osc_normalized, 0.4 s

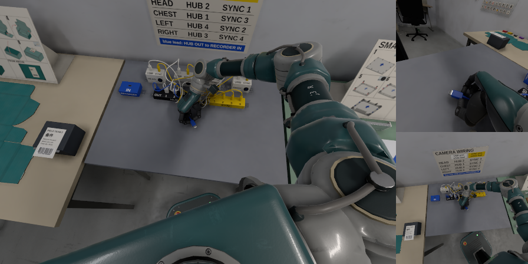R 451 -104 12, -40 -5 -92, -12 99 0, 5, tips 18 33 106, 18 60 109, 6 45 62, -10 41 57, -22 41 51. Base. Head -18 65. Camera 112 -22 677, 39 -13 -91, -31 -95 0

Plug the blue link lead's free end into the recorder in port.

[-0.079, 0.236, 0.130, 0.022, -0.237, -0.082, 1.00, 0.000, 0.000, 0.000, 0.000, 0.000, 0.000, 0.000, 0.000, 0.000, 0.000, 0.000, 0.000, 0.000, 0.000, 0.000, 0.000, 0.000, 0.000, 0.000, 0.000]
